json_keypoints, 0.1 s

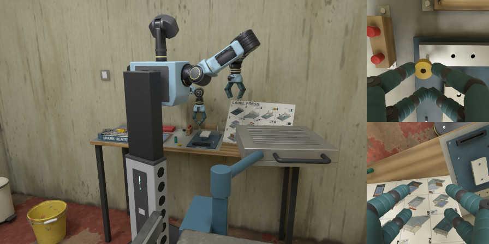R 393 -286 1191, 0 0 -100, 0 100 0, 45, tips 19 -31 131, 19 30 131, -19 30 131, -19 -30 131. L 493 32 962, 0 0 -100, 34 -94 0, 17, tips 19 11 130, 19 -22 131, -19 -6 129, -19 6 129. Base. Camera -1045 -942 1426, 78 57 -25, 58 -81 -2
{"right": {"points": [392.9, -286.0, 1311.5, 393.4, -318.2, 1191.5, 393.3, -253.5, 1191.5], "thumb": [18.6, -30.6, 131.1], "index": [18.6, 30.4, 131.1], "middle": [-18.6, 30.4, 131.1], "ring": [-18.6, -30.4, 131.1]}, "left": {"points": [492.5, 32.1, 1082.0, 498.8, 14.9, 962.0, 486.2, 49.5, 962.0], "thumb": [18.6, 10.7, 130.3], "index": [18.6, -22.3, 130.8], "middle": [-18.6, -5.6, 128.7], "ring": [-18.6, 5.8, 128.5]}, "base": [0.0, 0.0, 0.000]}

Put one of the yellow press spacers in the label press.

{"right": {"points": [393.0, -286.2, 1311.3, 393.5, -318.6, 1191.3, 393.5, -253.6, 1191.3], "thumb": [18.6, -30.0, 131.2], "index": [18.6, 30.9, 131.3], "middle": [-18.6, 30.9, 131.3], "ring": [-18.6, -30.9, 131.3]}, "left": {"points": [495.1, 27.2, 1073.4, 498.7, 18.3, 953.3, 491.3, 38.5, 953.5], "thumb": [18.6, 2.7, 127.3], "index": [18.6, -9.3, 126.8], "middle": [-18.6, 1.4, 125.7], "ring": [-18.6, -1.2, 125.5]}, "base": [0.1, 0.0, 0.000]}
